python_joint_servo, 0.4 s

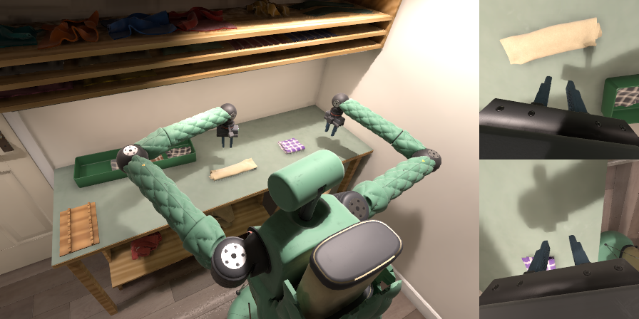R joints 126 89 -115 107 94 -100 -76, 601 -667 132, 0 0 -100, -100 -7 0, 39. L joints 101 24 -92 101 100 -90 50, 728 -48 141, 0 1 -100, 44 90 1, 30. Torso joints 455. Base. Camera -263 420 1045, 64 -36 -68, -45 -89 4
right.servo_j([2.192, 1.551, -2.005, 1.868, 1.634, -1.742, -1.326])
right.gripper.move(0.039)
left.servo_j([1.770, 0.427, -1.608, 1.768, 1.747, -1.579, 0.880])
left.gripper.move(0.030)
torso.move(0.455)
base.move(0.000, 0.000, 0.000)

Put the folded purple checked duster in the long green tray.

right.servo_j([2.193, 1.551, -2.004, 1.868, 1.634, -1.743, -1.325])
left.servo_j([1.770, 0.320, -1.608, 1.727, 1.755, -1.568, 1.222])
